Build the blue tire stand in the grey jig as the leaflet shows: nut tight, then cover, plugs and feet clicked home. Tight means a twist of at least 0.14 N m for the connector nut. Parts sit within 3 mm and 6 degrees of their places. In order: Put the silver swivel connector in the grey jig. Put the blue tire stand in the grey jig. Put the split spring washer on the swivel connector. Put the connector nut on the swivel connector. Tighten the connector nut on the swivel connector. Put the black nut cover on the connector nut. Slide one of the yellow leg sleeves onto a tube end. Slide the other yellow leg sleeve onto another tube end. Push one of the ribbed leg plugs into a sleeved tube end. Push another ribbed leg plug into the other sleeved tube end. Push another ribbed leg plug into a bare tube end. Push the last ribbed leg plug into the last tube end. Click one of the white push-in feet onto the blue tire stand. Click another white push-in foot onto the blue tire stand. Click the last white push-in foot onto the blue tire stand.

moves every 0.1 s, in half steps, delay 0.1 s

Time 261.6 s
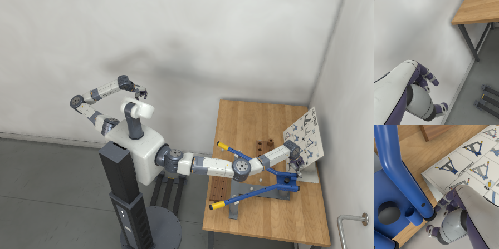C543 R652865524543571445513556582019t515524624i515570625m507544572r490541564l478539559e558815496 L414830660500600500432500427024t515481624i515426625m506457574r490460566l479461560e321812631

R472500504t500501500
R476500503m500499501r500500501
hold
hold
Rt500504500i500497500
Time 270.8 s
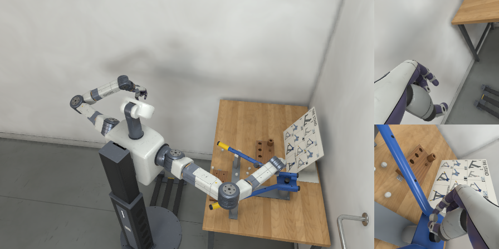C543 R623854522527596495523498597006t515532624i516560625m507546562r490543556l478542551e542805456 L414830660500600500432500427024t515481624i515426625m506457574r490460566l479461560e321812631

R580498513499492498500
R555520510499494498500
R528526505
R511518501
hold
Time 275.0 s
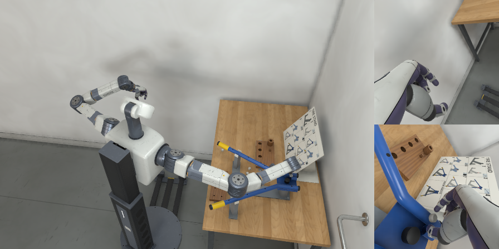C543 R638858525528596495516500599018t515524624i515570625m506543574r490540564l478540557e550809469 L414830660500600500432500427024t515481624i515426625m506457574r490460566l479461560e321812631

R482454517499498504500
R468476536500496508500l501500501
R451508557500494515500l501499501
R442536574501492518500
R438552582502490522500
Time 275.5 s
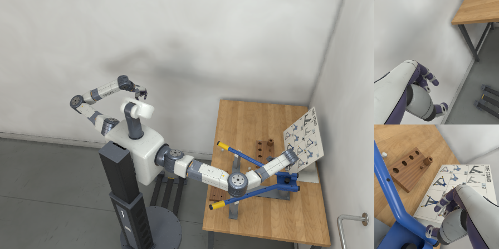C543 R629855535519598496512501599018t515523624i515570625m506543574r490540566l479539559e551809470 L414830660500600500432500427024t515481624i515426625m506457574r490460566l479461560e321812631

R438556584503488524500
R436556584501488527500e517512539
R435554587502488529500
R435550587502488529500
R435550587502488529500
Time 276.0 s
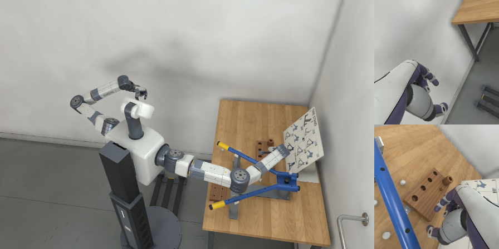C543 R612868556498600498502502600018t515523624i515570625m506543574r490540566l479539560e555813480 L414830660500600500432500427024t515481624i515426625m506457574r490460566l479461560e321812631

R433546589501488527500
R433548589503488524500
R434552585502490522500
R446556569501492518500
R461558548500494515500
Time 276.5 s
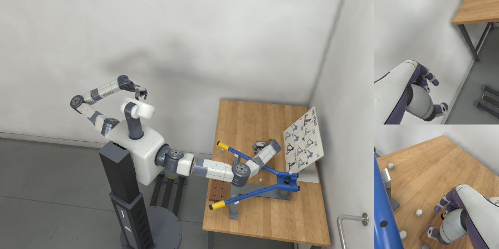C543 R596881576478598498493501600018t515523624i515570625m506543574r490540566l479539559e557821494 L414830661500600500432500427024t515481624i515426625m506457574r490460566l479461560e321812631

R478548525501496510500e500518531
R490526509
hold
hold
hold
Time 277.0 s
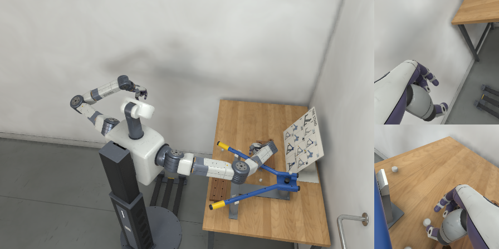C543 R593887579474596498491500600018t515523624i515570625m506543574r490540566l479539560e557823498 L414830660500600500432500427024t515481624i515426625m506457574r490460566l479461560e321812631

R498518499
R496538499
R494550500
R494544500
R496528499
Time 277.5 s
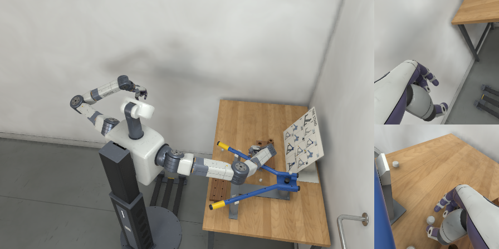C543 R592894579474596498491500600018t515523624i515570625m506543574r490540566l479539560e557825499 L414830660500600500432500427024t515481624i515426625m506457574r490460566l479461560e321812631

hold
hold
Rt500504500i500495500
hold
Ri500495500
Rt500503501i501495500
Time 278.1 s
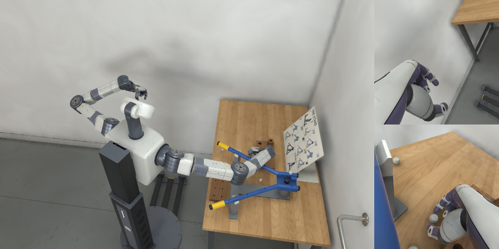C543 R591896579474596498491500600013t515527624i515566626m506543574r490540566l479539560e556827500 L414830660500600500432500427024t515481624i515426625m506457574r490460566l479461560e321812631

R500500500i501495500
Rt500504500i501494500
Rt500505500i500495500
Rt500501500i500498500
Rt500505499i500495498
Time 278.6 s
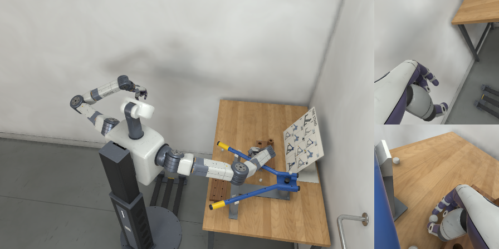C543 R591896579474596498491500600007t515530625i516560626m506543574r490540566l479539560e556827500 L414830660500600500432500427024t515481624i515426625m506457574r490460566l479461560e321812631

Rt500509497i501491496m500500497r500501498l500500498
Rt501513496i502488496r500500497
Ri502489496m501500497r500500497l501500497
Rm501500497r500500497
Rm500500497r500500497l501500498
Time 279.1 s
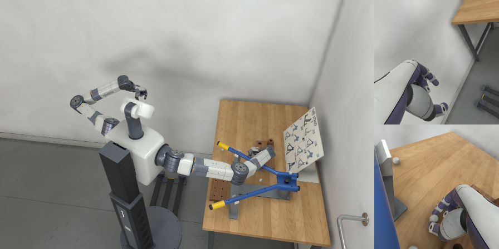C543 R591896579474596498491500600005t515531624i516559625m506544571r490540563l479539557e556827500 L414830660500600500432500427024t515481624i515426625m506457574r490460566l479461560e321812631

Rm500500497r500500497l500500498
hold
R502488499500502500500m500500497r500501497l500500498
R503468497500506500500
R511444487500512500500m500500497l500501498
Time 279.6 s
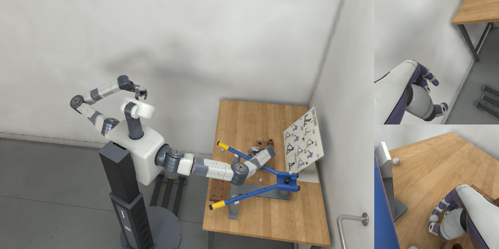C543 R592894579474596498492500600005t515531624i516559625m507544566r491540558l479540553e557826498 L414830661500600500432500427024t515481624i515426625m506457574r490460566l479461560e321812631

R521426469500522500500r499501498
R526416453499530498500
R530416444498536501500m500501498r499501499l500501499
R527422441498538501500
R525424441498538501500
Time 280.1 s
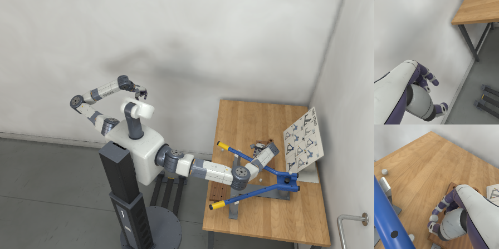C543 R598875569474597504517501599006t515531624i516559625m507545563r490542556l478541552e555817483 L414830660500600500432500427024t515481624i515426625m506457574r490460566l479461560e321812631

R523428440498538501500r500502499l500501499
R520428438498538501500
R517430433498538501500
R513432428500538500500
R512442424500536500500
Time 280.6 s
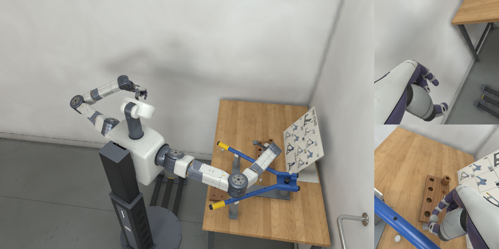C543 R602857553477597511548502588006t515531624i516559625m507545562r490543555l478542551e549808466 L414830660500600500432500427024t515481624i515426625m506457574r490460566l479461560e321812631

R509460429498530501500
R507486442498522501500
R505514459498516501500
R502526479500510500500
R502518491
